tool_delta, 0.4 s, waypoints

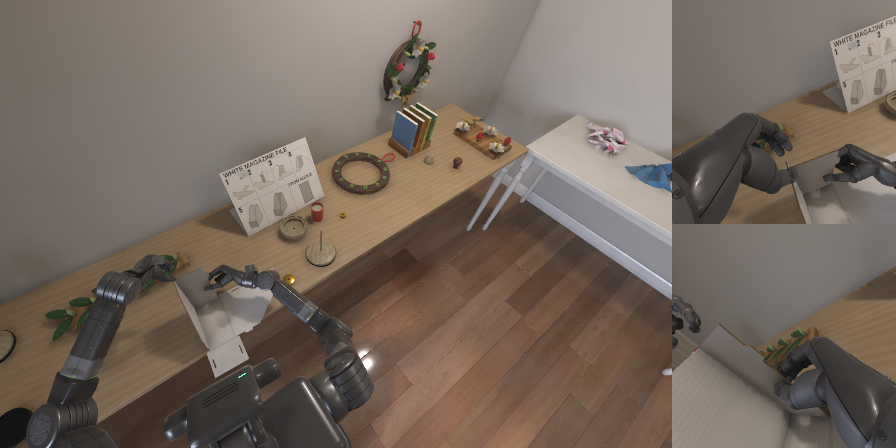R -418 1047 537, -83 19 -53, -54 0 84, 0, tips 15 40 124, 23 53 125, 6 52 125, -10 43 56, -22 42 51. L -480 895 500, 32 92 23, 55 2 -83, 22, tips 15 -28 125, 24 -65 125, 6 -65 125, -10 -41 66, -22 -39 60. Base. Camera 1961, 3 78 62, 100 -4 0

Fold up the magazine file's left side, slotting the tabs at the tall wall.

R494500501500499501501t498524489i498493497m498482488r500499500l501499501 L526502546496491504501t500501500i500500500m500500500r500500499l500500500 B500500500
